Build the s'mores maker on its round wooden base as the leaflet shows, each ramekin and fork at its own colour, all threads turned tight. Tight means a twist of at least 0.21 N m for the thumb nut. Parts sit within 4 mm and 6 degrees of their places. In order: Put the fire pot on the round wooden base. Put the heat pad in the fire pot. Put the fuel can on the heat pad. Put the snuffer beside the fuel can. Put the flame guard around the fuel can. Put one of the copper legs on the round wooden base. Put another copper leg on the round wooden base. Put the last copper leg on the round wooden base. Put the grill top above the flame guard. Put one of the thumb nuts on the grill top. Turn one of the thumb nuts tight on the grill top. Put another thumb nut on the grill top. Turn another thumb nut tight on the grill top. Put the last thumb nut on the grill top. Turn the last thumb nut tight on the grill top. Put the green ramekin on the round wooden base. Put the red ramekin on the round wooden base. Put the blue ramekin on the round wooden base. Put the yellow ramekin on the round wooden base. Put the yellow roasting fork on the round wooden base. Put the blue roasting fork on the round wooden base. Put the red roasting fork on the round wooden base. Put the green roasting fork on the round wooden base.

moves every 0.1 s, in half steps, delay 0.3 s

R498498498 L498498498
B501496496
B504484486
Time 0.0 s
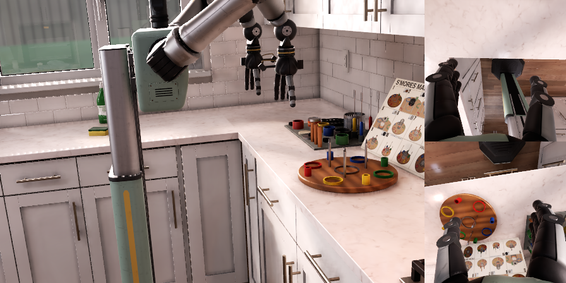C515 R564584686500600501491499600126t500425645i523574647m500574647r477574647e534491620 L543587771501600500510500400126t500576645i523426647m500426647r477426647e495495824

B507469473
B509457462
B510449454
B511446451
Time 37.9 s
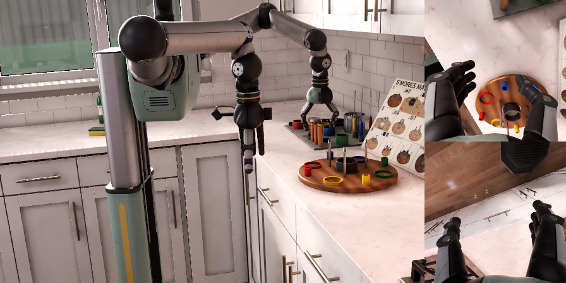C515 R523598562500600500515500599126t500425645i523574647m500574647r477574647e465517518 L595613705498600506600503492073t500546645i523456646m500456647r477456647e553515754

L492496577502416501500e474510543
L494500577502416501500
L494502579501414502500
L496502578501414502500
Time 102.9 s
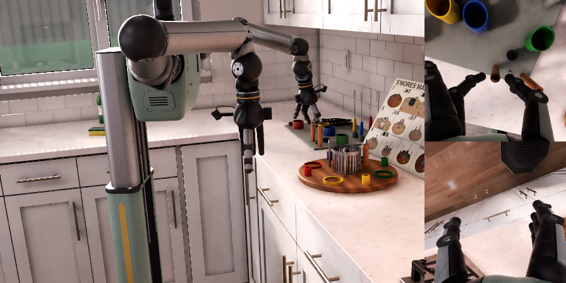C515 R523598562500600500515500599126t500425645i523574647m500574647r477574647e465517518 L599623758518598510535503407034t500527645i523399631m500475646r477401632e528527788

Lt500495500m500504500
Lt500495500m500504500
Lt500494498i500499499m500508497r500498498
Lt500499500i500498498m500501500r500497497
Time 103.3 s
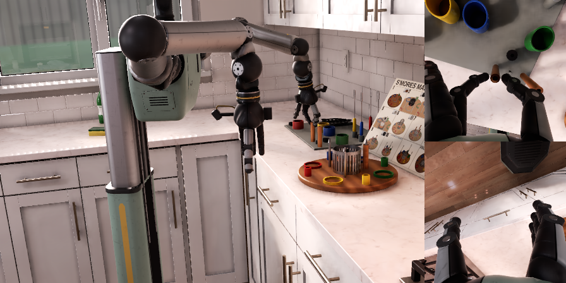C515 R523598562500600500515500599126t500425645i523574647m500574647r477574647e465517518 L599623758518598510535503407021t500520645i523400631m500482646r477401632e528527788

Lt500498499m500502499
Lt500493498i500499499m500509497r500498498
Lt500489496i500502502m500516494r500502501
Lt500488495i500505504m500517493r500505504
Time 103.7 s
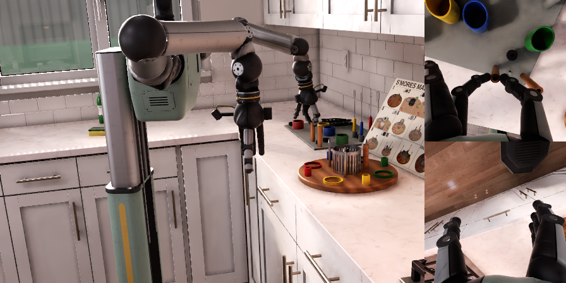C515 R523598562500600500515500599126t500425645i523574647m500574647r477574647e465517518 L599623758518598510535503407015t500517645i523401632m500484646r477401633e528527788

Lt500489496i500506505r500505504
Lt500490497i500506505m500514495r500503502
Lt500491497i500505504m500513495r500502502
Lt500492497m500512495r500502501
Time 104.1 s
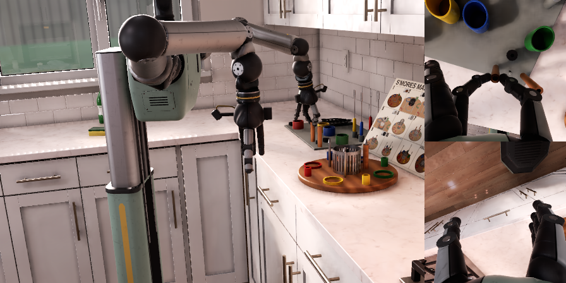C515 R523598562500600500515500599126t500425645i523574647m500574647r477574647e465517518 L599623758518598510535503407011t500515644i523404635m500486645r477407637e528527788

Lt500493497i500502502m500511496r500502501
L498496501t500495498m500509497
L498486501m500508497
L498474499i500502501
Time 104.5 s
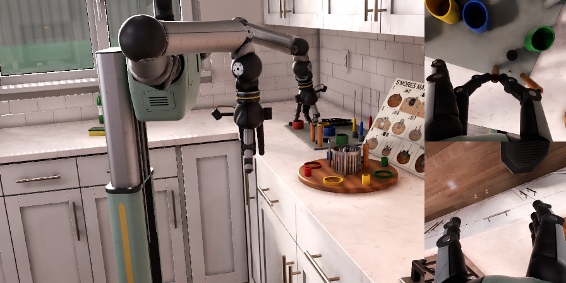C515 R523598562500600500515500599126t500425645i523574647m500574647r477574647e465517518 L599623758518598510535503407012t500515644i523410640m500486646r477411640e528527788

L498472499t500495498
L496474499i500503501r500495497
L498484499i500502501m500508497
Li500503501
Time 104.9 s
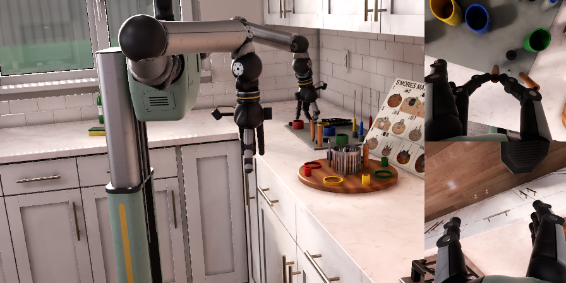C515 R523598562500600500515500599126t500425645i523574647m500574647r477574647e465517518 L599620758518598510535503407012t500516644i523412641m500486646r477416643e528527789

L498498501i500504502r500497498
hold
L497496497i500504502
L490490475500506500500
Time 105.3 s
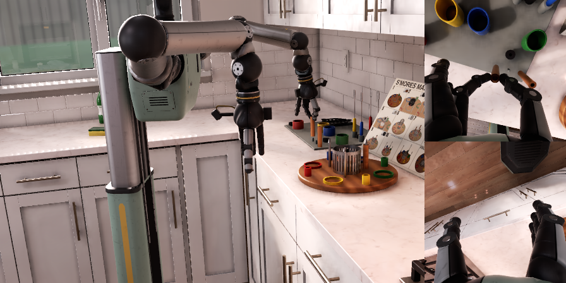C515 R523598562500600500515500599126t500425645i523574647m500574647r477574647e465517518 L599617758518598510535503407012t500516644i523416642m500486646r477411640e527526789

L482484450500514500500
L477478430502520501500
L477474415500524500500
L478470401500528500500
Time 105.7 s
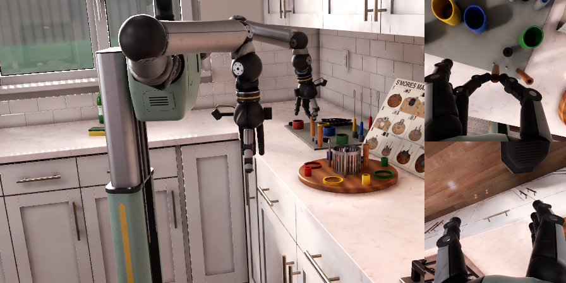C515 R523598562500600500515500599126t500425645i523574647m500574647r477574647e465517518 L598616754518598509532503405012t500516644i523420644m500486646r477411640e527525789

L480468394500530500500
L486466387500532500500
L491466384500532500500
L496466381500532500500e549462430
